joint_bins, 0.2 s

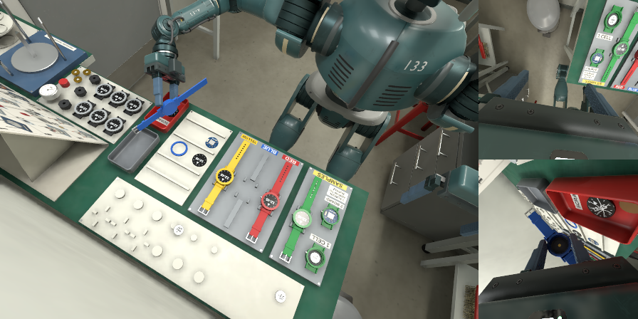R joints 124 126 -122 115 -56 50 -116, 366 -430 73, 74 53 -41, -60 26 -75, 45. L joints 105 60 -78 123 -69 107 -113, 343 232 179, 0 0 -100, 0 -100 0, 110. Torso joints 298. Base. Camera 676 -68 622, -44 -17 -88, -51 85 9

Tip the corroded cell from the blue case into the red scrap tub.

108 107 146 154 84 114 159 79 128 128 128 128 128 128 128 255 127 128 128 128
